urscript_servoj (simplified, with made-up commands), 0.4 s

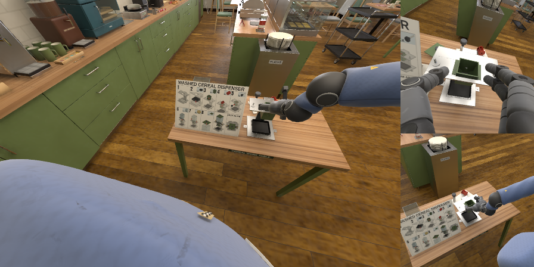R joints 113 23 -119 126 -47 -47 -120, 779 56 233, 76 29 -58, 46 -87 17, 79, tips 0 -52 176, 15 49 178, -15 50 178. Torso joints 637. Base. Camera 117 41 686, 50 37 -78, 59 -81 0
servoj([1.9750, 0.4018, -2.0840, 2.1919, -0.8193, -0.8224, -2.0973])
rq_move(123)
set_thumb([0.000, -0.052, 0.176])
set_index([0.015, 0.049, 0.178])
set_middle([-0.015, 0.050, 0.178])
set_torso([0.637])
set_base([0.000, 0.000, 0.0000])

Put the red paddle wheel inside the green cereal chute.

servoj([1.9837, 0.4083, -2.0763, 2.1782, -0.8523, -0.7904, -2.0414])
rq_move(134)
set_thumb([0.000, -0.046, 0.177])
set_index([0.015, 0.044, 0.178])
set_middle([-0.015, 0.045, 0.178])
set_base([0.000, 0.000, -0.0001])
